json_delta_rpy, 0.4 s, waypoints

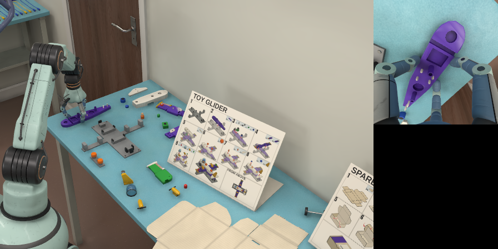R 448 298 17, 0 0 -100, 26 97 0, 61, tips 0 -41 146, 31 20 146, -31 20 146. Base. Camera -774 -1222 1300, 65 49 -57, 60 -80 0

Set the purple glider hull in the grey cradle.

{"arm": {"position": {"x": 0.6, "y": -0.8, "z": 9.1}, "rotation": {"roll": 0.0, "pitch": 0.0, "yaw": -0.2}, "grip": 0.33, "thumb": {"thumb_x": 0.0, "thumb_y": 8.4, "thumb_z": -1.6}, "index": {"index_x": -3.3, "index_y": -6.0, "index_z": -1.0}, "middle": {"middle_x": 3.3, "middle_y": -6.0, "middle_z": -1.0}}}
